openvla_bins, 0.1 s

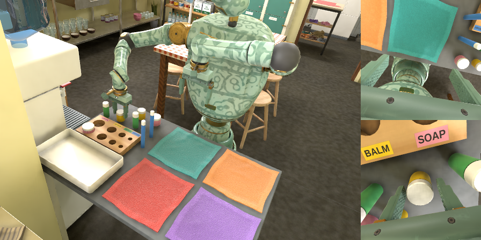R -303 -32 1327, -11 81 58, -86 -37 36, 55. L 56 -98 1074, -11 81 58, -86 -36 35, 110. Base. Camera 816, 11 -81 -58

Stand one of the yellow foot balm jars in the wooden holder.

128 128 128 128 128 128 119 128 128 128 128 128 128 255 128 128 128
